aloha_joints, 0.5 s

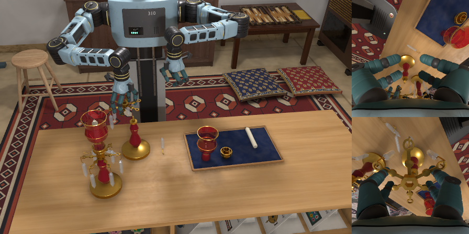R joints 75 32 -74 97 -103 98 101, 484 -100 253, 3 1 -100, -79 62 -2, 78, tips 17 -49 133, 19 45 134, -19 43 133, -19 -46 133. L joints 95 41 -90 115 -85 92 106, 413 113 300, 0 0 -100, 85 53 0, 30, tips 19 23 109, 19 -23 109, -19 -24 109, -19 24 109. Torso joints 733. Base. Camera 1660 -7 1118, -78 8 -62, 10 100 1
[1.664, 0.719, -1.563, 1.999, -1.486, 1.605, 1.842, 0.27, 0.019, 0.023, 0.109, 0.019, -0.023, 0.109, -0.019, -0.024, 0.109, -0.019, 0.024, 0.109, 1.309, 0.551, -1.291, 1.692, -1.801, 1.713, 1.754, 0.70, 0.017, -0.049, 0.133, 0.019, 0.045, 0.134, -0.019, 0.043, 0.133, -0.019, -0.046, 0.133, 0.733, 0.000, 0.000, 0.000]

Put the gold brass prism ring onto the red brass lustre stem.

[1.663, 0.718, -1.563, 1.997, -1.486, 1.606, 1.841, 0.27, 0.019, 0.023, 0.109, 0.019, -0.023, 0.109, -0.019, -0.024, 0.109, -0.019, 0.023, 0.109, 1.315, 0.477, -1.292, 1.567, -1.816, 1.730, 1.951, 0.56, 0.019, -0.039, 0.134, 0.019, 0.029, 0.134, -0.019, 0.027, 0.133, -0.019, -0.029, 0.134, 0.733, 0.000, 0.000, 0.000]
